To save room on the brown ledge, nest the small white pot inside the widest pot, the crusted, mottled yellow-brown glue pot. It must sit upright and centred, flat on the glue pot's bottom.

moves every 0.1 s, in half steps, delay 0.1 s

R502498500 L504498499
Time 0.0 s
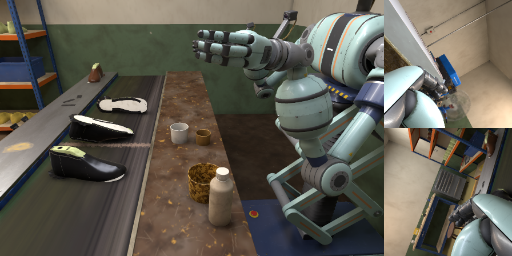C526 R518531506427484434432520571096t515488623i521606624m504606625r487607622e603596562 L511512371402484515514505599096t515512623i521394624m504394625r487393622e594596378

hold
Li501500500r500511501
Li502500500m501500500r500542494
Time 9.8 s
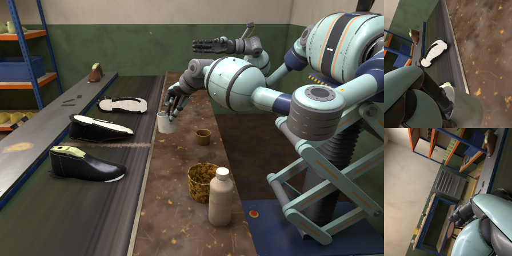C526 R518531506427484434432520570096t515488623i521606624m504606625r487607622e603596562 L488584436461591486535500406000t514461624i522449625m504449625r490459557e570545360

L550496419500480498500r500499499
L550500419500478498500
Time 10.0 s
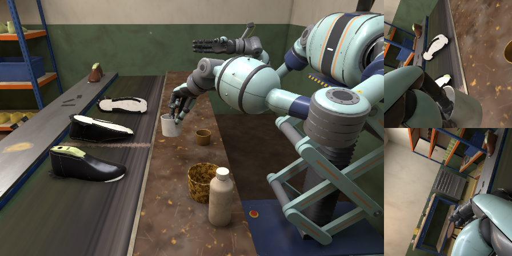C526 R518531506427484434432520571096t515488623i521606624m504606625r487607622e603596562 L493582426462591483541501409000t514462624i523449625m502449625r490458557e576544352

L548500421500476500500
L548498419500476500500
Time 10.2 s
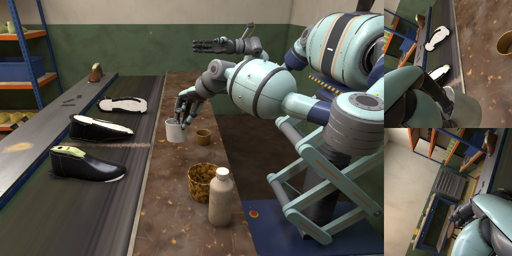C526 R518531506427484434432520571096t515488623i521606624m504606625r487607622e603596562 L498582417464591480548500412000t514462624i523449625m502449625r490457556e582544345

L548500421500478500500
L548500419500478500500
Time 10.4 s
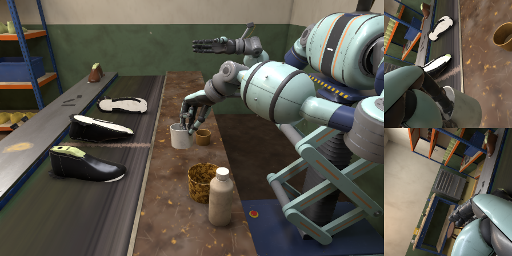C526 R518531506427484434432520571096t515488623i521606624m504606625r487607622e603596562 L504582408465591477556500417000t514462624i523449625m502449625r490457556e589544339

L548498419500480498500e554486463
L546498423500486498500
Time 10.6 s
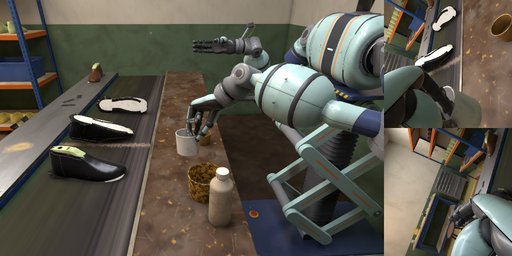C526 R518531506427484434432520571096t515488623i521606624m504606625r487607622e603596562 L509582399467591474563501422000t514462624i523449625m502449625r490457556e597543333

L541498432500492500500t502473488m503512493
L531500447500496500500
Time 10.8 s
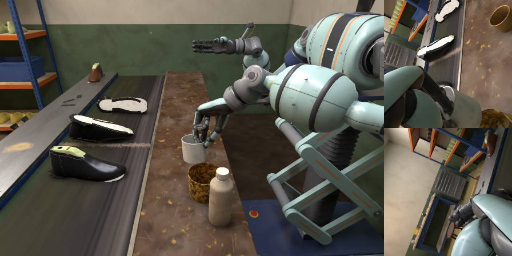C526 R518531506427484434432520571096t515488623i521606624m504606625r487607622e603596562 L514582391469591472567500426000t514462624i523449625m502449625r490457556e604541329

L522498465500498500500
L512498484
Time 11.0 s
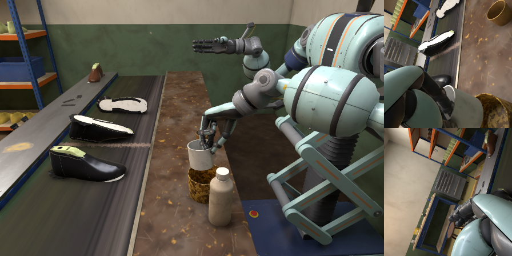C526 R518531506427484434432519571096t515488623i521606624m504606625r487607622e603596562 L517582384469591472568501427000t515462624i523449625m504449625r490457556e610539326

L505498495
hold
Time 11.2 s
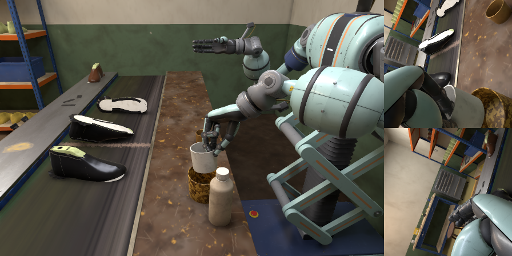C526 R518531506427484434432520571096t515488623i521606624m504606625r487607622e603596562 L518582382470591472569500427000t515462624i523449625m504449625r490457556e613539325

hold
L504510503
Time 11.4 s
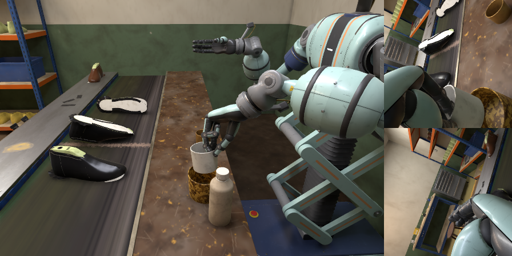C526 R518531506427484434432520571096t515488623i521606624m504606625r487607622e603596562 L518582382470591472569500427000t515462624i523449625m504449625r490457556e613539325

L505524505
L505538505502500500500
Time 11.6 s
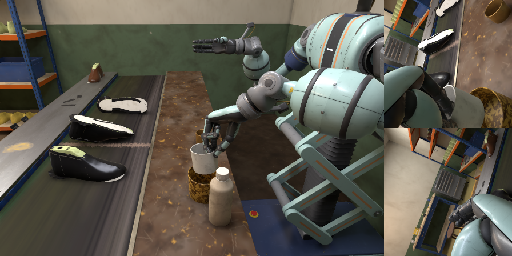C526 R518531506427484434432520571096t515488623i521606624m504606625r487607622e603596562 L519584382470591472569500427000t515462624i523449625m504449625r490457556e613539325

L504546503
L504552501
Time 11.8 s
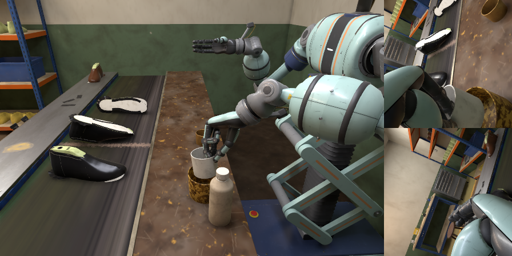C526 R518531506427484434432520571096t515488623i521606624m504606625r487607622e603596562 L519589383470591472569501427000t515462624i523449625m504449625r490457556e613540325

L504550501
L502542502
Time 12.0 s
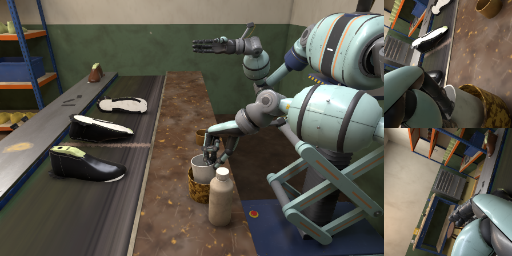C526 R518531506427484434432520571096t515488623i521606624m504606625r487607622e603596562 L519595383470591472569501427000t515462624i523449625m504449625r490457556e613542325

L502536502
L502528500
